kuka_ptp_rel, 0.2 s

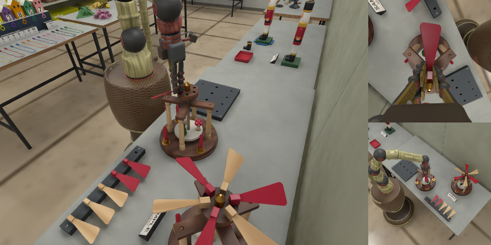R joints 34 -4 26 98 4 61 84, 439 -253 291, 2 5 -100, -87 49 1, 15. Torso joints 194. Base. Camera 814 -846 726, -38 65 -66, 87 48 -3

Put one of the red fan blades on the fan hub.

PTP_REL {A1 0.33, A2 -0.37, A3 -0.19, A4 0.05, A5 0.33, A6 0.22, A7 -0.51}
GRIP(29.9)
